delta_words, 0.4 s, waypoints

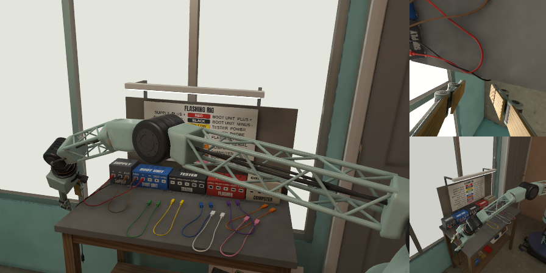R -552 668 1217, -16 83 54, -31 47 -82, 65. Camera 694, 1 28 96, 100 -4 0

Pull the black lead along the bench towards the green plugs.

R down 35 tipaway 0
